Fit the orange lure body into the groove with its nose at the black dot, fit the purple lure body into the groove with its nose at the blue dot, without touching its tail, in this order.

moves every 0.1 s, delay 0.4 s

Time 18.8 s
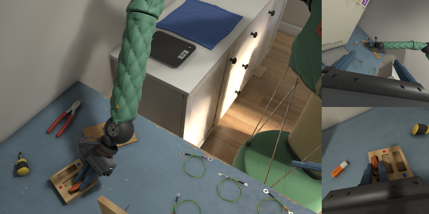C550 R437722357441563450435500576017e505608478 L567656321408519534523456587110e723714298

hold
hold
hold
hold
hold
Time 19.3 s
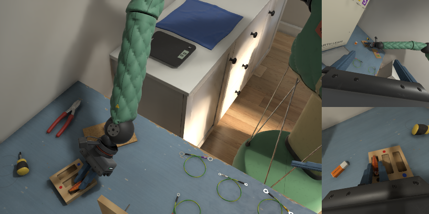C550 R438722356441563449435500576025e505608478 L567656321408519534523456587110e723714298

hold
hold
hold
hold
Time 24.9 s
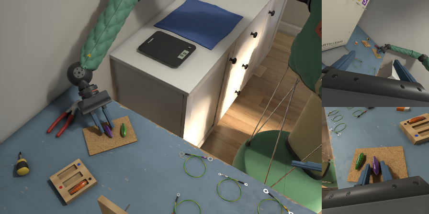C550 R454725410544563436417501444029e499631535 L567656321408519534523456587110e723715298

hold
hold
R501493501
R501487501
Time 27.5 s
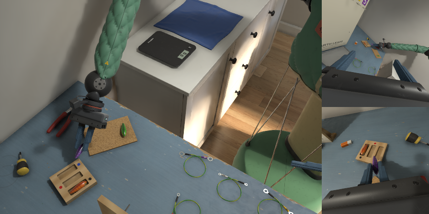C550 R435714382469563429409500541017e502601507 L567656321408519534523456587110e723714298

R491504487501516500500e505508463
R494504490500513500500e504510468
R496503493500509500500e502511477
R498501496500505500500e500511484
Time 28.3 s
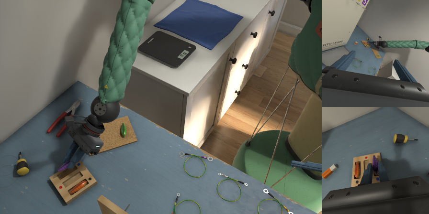C550 R427717370442564449434500575017e505600484 L567656321408519534523456587110e723714298

R501500501
R500503501e497514497
R500506501e495519499
R500509502e495521499
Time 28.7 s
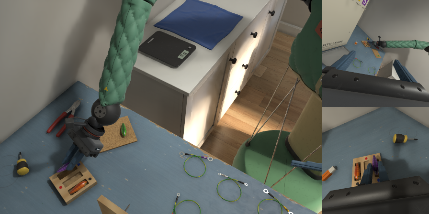C550 R427717370441563450435500576017e505600484 L567656321408519534523456587110e723714298

R501508501499500499500e496519498
R501507501e496519498
R501504500e497516498 L501498501
R501502501e497515498
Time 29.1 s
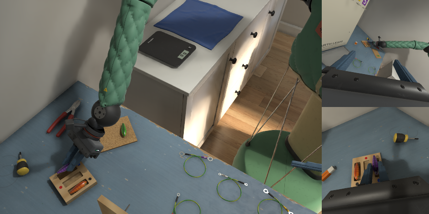C550 R426719370441563450435499576017e504605486 L567656321408519534523456587110e723714298

hold
hold
hold
R501499502500500500508
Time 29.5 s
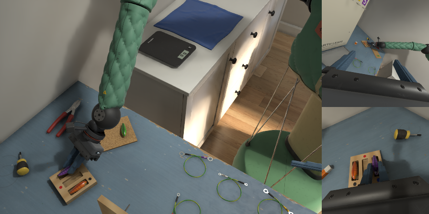C550 R426722369442564450435501576017e502610489 L567656321408519534523456587110e723714298

hold
hold
hold
hold
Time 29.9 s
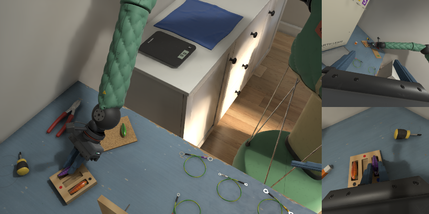C550 R426722369442564450435501576023e502610489 L567656321408519534523456587110e723714298

R501495501
R501490501e500503497
R501481501e500499503
R502475503500500500535e499498507
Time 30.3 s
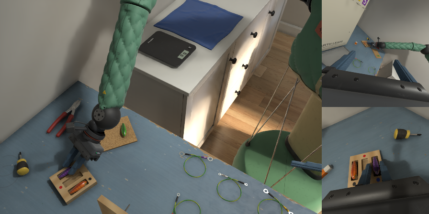C550 R426722369442564450435501576025e502610489 L567656321408519534523456587110e723714298

R506469507e498497516
R512470512e497500526
R519469518e496503535
R524470522e496506540
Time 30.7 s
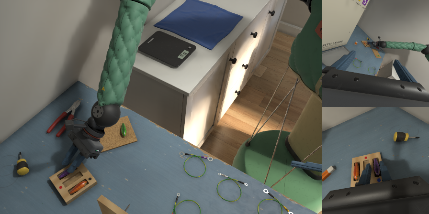C550 R427714370441564450435500576035e502608493 L567656321408519534523456587110e723714298

R522475520e498503530
R518480517e501495520
R513486511
R508492507
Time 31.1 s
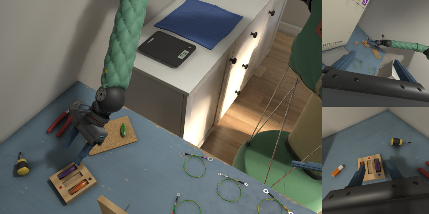C550 R435702377441564450435500576060e500607510 L567655321408519534523456587110e723714298

R504495504
hold
hold
hold
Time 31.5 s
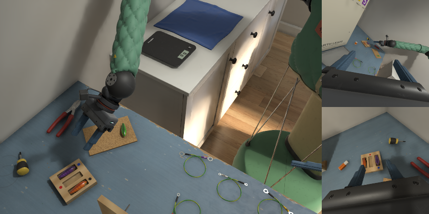C550 R439698380441563450435500576060e501604517 L567656321408519534523456587110e723714298

hold
R501498501
hold
hold
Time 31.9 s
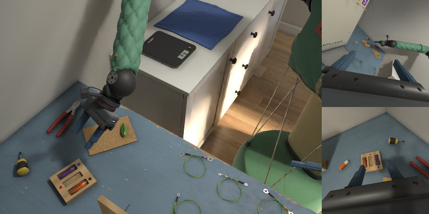C550 R440697381442564450435500576060e501604518 L567656321408519534523456587110e723714298

hold
hold
hold
hold
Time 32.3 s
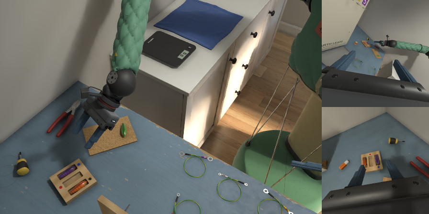C550 R440697381442564450435500576060e501604518 L567656321408519534523456587110e723714298

hold
hold
hold
hold
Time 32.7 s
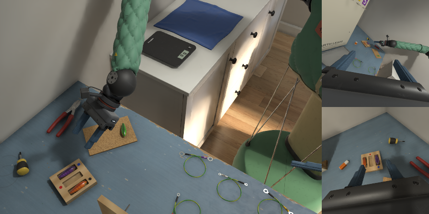C550 R440697381442564450435500576060e501604518 L567656321408519534523456587110e723714298

done
